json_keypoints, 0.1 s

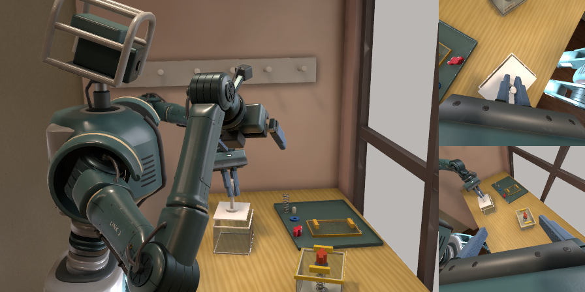R 356 -194 428, 38 70 -61, 91 -40 11, 110. L 339 256 164, 17 -45 -88, -93 -36 0, 11. Base. Camera 270 -1183 684, 2 97 -25, 100 -3 -2
{"right": {"points": [310.6, -277.3, 500.8, 296.8, -167.9, 420.3, 415.2, -219.7, 434.7]}, "left": {"points": [318.3, 309.7, 269.8, 324.7, 250.5, 164.5, 353.3, 261.6, 164.5]}, "base": [0.0, 0.0, 0.000]}

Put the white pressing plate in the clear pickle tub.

{"right": {"points": [310.4, -277.3, 501.1, 296.7, -167.9, 420.6, 415.0, -219.7, 435.1]}, "left": {"points": [321.6, 303.3, 263.8, 329.5, 244.6, 158.5, 355.3, 254.7, 158.5]}, "base": [-0.3, 0.0, 0.000]}
